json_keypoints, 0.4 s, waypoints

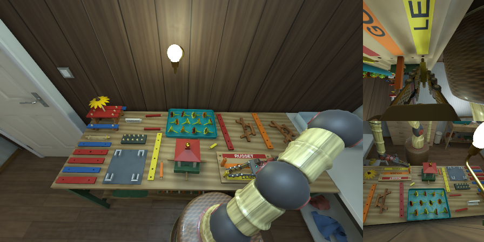R 245 -238 89, 32 81 -50, -93 36 0, 17. Base. Camera 47 157 924, 63 -23 -74, -35 -94 0
{"arm": {"points": [206.6, -335.0, 148.3, 261.9, -244.9, 88.6, 227.5, -231.4, 88.5]}, "base": [0.0, 0.0, 0.000]}

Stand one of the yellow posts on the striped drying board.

{"arm": {"points": [208.6, -336.1, 146.5, 257.5, -243.9, 85.7, 232.1, -234.2, 86.1]}}
